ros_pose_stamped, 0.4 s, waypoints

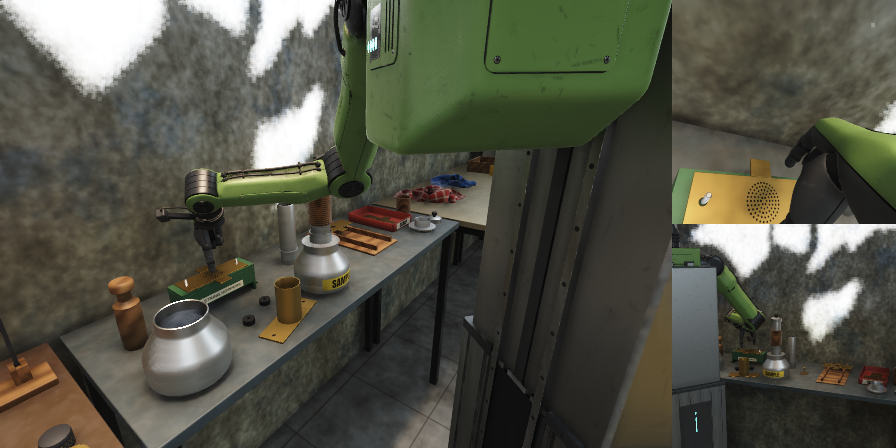R 392 -496 123, -3 -5 -100, 20 -98 4, 52, tips 15 1 124, 15 92 126, 6 43 75, -10 40 66. Base. Camera 224 304 480, -16 -93 -34, -98 18 -2
pose: {position: {x: 0.3924, y: -0.4962, z: 0.1232}, orientation: {x: 0.995, y: 0.098, z: -0.018, w: 0.022}}
gripper: {position: 0.0515}
thumb: {thumb_x: 0.0149, thumb_y: 0.0012, thumb_z: 0.1243}
index: {index_x: 0.0150, index_y: 0.0921, index_z: 0.1255}
middle: {middle_x: 0.0064, middle_y: 0.0433, middle_z: 0.0746}
ring: {ring_x: -0.0101, ring_y: 0.0400, ring_z: 0.0661}
base: {forward: 0.0000, left: 0.0000, turn_left: 0.000}

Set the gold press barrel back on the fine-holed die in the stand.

pose: {position: {x: 0.3496, y: -0.4172, z: 0.1472}, orientation: {x: 0.949, y: 0.313, z: -0.021, w: 0.036}}
gripper: {position: 0.0517}
thumb: {thumb_x: 0.0149, thumb_y: 0.0008, thumb_z: 0.1242}
index: {index_x: 0.0150, index_y: 0.0918, index_z: 0.1255}
middle: {middle_x: 0.0064, middle_y: 0.0433, middle_z: 0.0747}
ring: {ring_x: -0.0101, ring_y: 0.0399, ring_z: 0.0661}
base: {forward: -0.0001, left: 0.0000, turn_left: 0.000}
